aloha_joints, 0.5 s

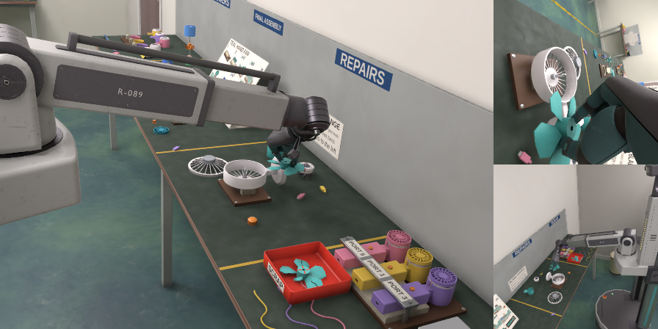R joints 13 77 165 47 -76 -139, 716 -10 129, 48 11 -87, -25 97 -1, 4, tips 15 30 122, 16 65 123, 7 32 70, -8 29 64, -17 31 56. Torso joints 698. Base. Camera -156 -884 712, 58 69 -44, 78 -62 7
[0.221, 1.336, 0.165, 0.816, -1.331, -2.427, 0.04, 0.015, 0.030, 0.122, 0.016, 0.065, 0.123, 0.007, 0.032, 0.070, -0.008, 0.029, 0.064, -0.017, 0.031, 0.056, 0.698, 0.000, 0.000, 0.000]

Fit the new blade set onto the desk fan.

[0.085, 1.307, 0.118, 0.819, -1.291, -2.411, 0.00, 0.017, 0.048, 0.116, 0.018, 0.048, 0.119, 0.007, 0.032, 0.070, -0.008, 0.029, 0.063, -0.016, 0.031, 0.057, 0.698, 0.000, 0.000, 0.000]
